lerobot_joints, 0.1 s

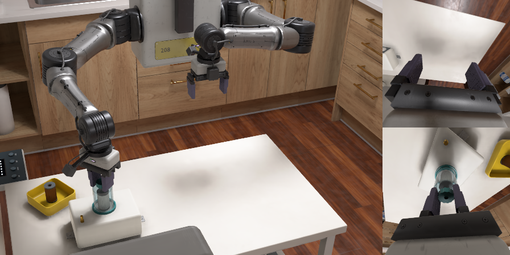R joints 93 44 -99 57 96 -85 -118, 656 -429 162, 0 0 -100, -76 -65 0, 30. L joints 96 11 -82 99 98 -98 89, 447 -44 269, 0 0 -100, 0 100 0, 94. Torso joints 420. Camera 1834 -619 1064, -80 30 -53, 35 94 1
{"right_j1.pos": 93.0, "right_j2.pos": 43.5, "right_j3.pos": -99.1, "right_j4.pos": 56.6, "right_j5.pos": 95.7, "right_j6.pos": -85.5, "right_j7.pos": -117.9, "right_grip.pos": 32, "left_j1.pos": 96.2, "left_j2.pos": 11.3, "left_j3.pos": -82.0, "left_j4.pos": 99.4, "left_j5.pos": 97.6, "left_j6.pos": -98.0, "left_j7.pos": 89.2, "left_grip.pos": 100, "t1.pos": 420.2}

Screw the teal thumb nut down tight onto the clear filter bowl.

{"right_j1.pos": 92.9, "right_j2.pos": 43.5, "right_j3.pos": -99.6, "right_j4.pos": 56.6, "right_j5.pos": 96.1, "right_j6.pos": -84.9, "right_j7.pos": -90.4, "right_grip.pos": 21, "left_j1.pos": 95.9, "left_j2.pos": 11.3, "left_j3.pos": -82.2, "left_j4.pos": 99.6, "left_j5.pos": 97.3, "left_j6.pos": -97.8, "left_j7.pos": 89.2, "left_grip.pos": 100, "t1.pos": 423.5}
